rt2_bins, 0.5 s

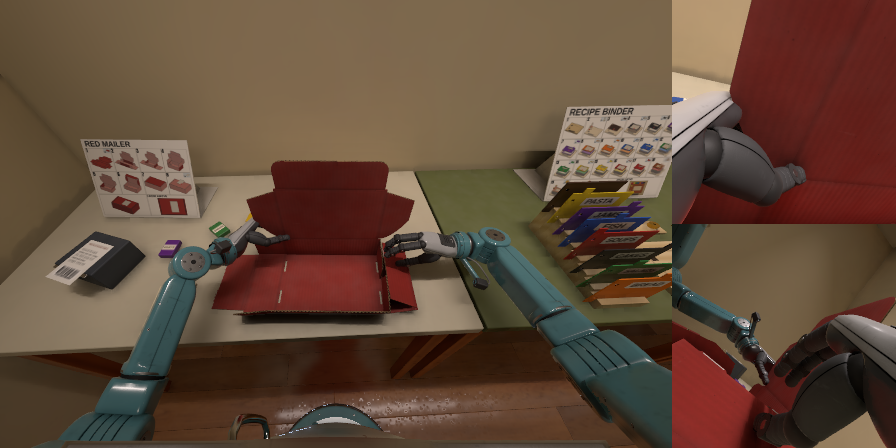R 459 -144 86, 0 81 -59, 0 59 81, 41, tips 15 21 124, 21 77 126, 4 76 125. L 527 133 86, 15 -88 -45, -99 -14 -6, 0, tips 18 -42 123, 21 -52 126, 4 -53 125. Base. Head 0 48. Camera 137 1 566, 67 0 -74, 0 -100 0

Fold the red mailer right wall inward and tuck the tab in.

0 129 102 144 133 128 105 135 128 125 129 128 128 128 128 128 128 128 128 128 128 128 128 255 128 128 128 128 128 128 128 128 128 128 128 128 128 128
